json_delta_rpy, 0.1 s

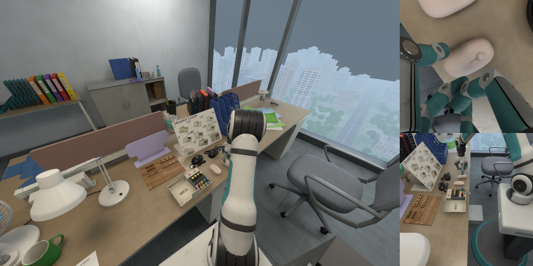R 478 -379 835, 0 1 -100, 33 -94 -1, 82, tips 0 -45 147, -13 4 114, 30 41 147, -30 41 147, -3 -1 135. Base. Camera 16 139 1551, 68 -42 -60, -52 -85 0

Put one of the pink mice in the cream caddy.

{"arm": {"position": {"x": -0.9, "y": -1.5, "z": -9.7}, "rotation": {"roll": -0.2, "pitch": -0.3, "yaw": -0.3}, "index": {"index_x": -2.1, "index_y": 0.7, "index_z": -3.2}, "little": {"little_x": 1.7, "little_y": 0.8, "little_z": -2.2}}}
